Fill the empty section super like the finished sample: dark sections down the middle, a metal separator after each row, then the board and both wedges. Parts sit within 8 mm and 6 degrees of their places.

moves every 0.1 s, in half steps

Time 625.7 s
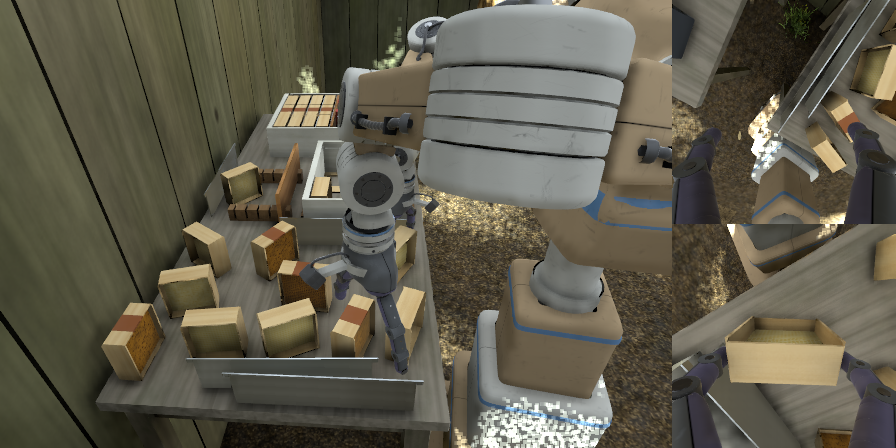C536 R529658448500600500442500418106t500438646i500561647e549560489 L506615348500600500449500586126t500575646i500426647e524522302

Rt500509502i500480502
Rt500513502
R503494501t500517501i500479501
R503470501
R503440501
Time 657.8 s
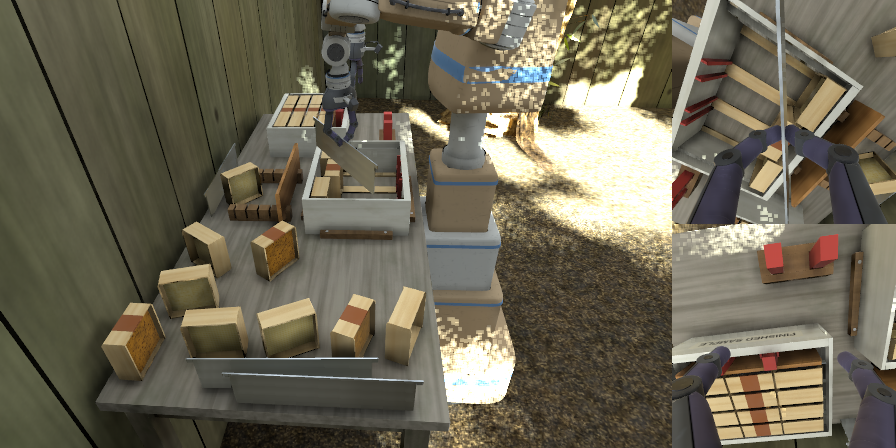C536 R512624628500600500476500403111t500436646i500564646e542533667 L498623513502600503411503454000t500507645i500493646e509529463

L503498546499536503500
L503498546499536503500
L503498546499536503500
L502496545499536503500
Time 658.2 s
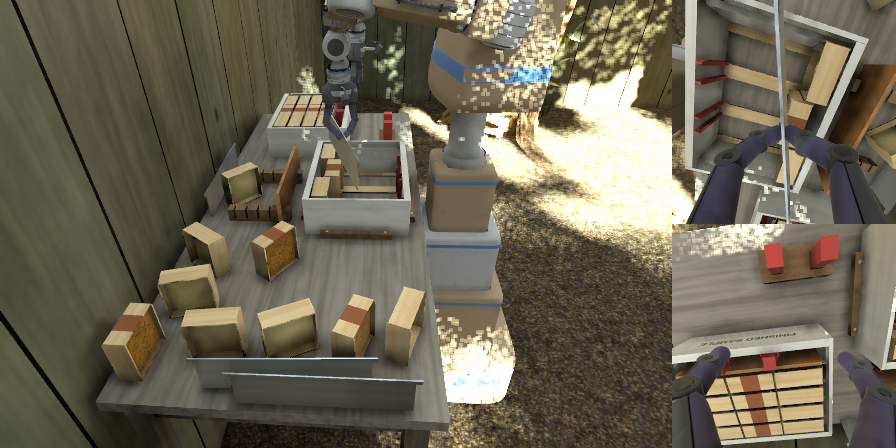C536 R512624628500600500476500403111t500436646i500564646e542533667 L498623524501600501402502480000t500507645i500493646e508529474

L503496546499536503500
L503496544499536503500
L502496542499534503500
L502498529501524502500
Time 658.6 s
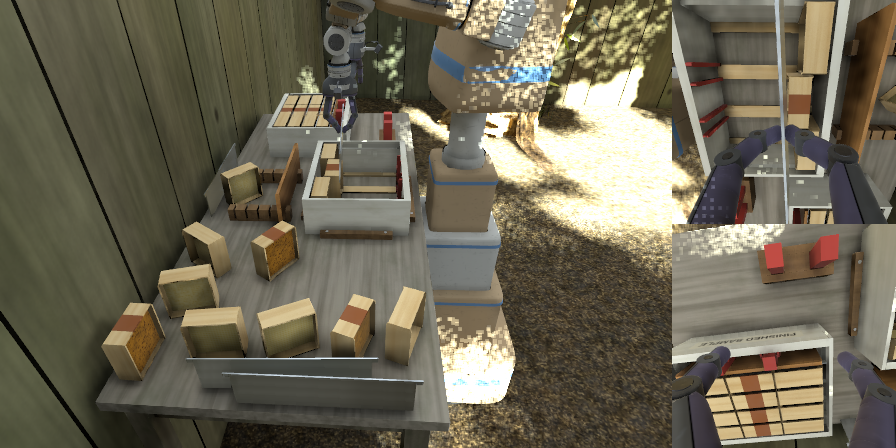C536 R512624628500600500476500403111t500436646i500564646e542533667 L498623534500600500400500506000t500507645i500493646e509528485

L502498512500512500500
L502496499500502500500
Le503494505
hold
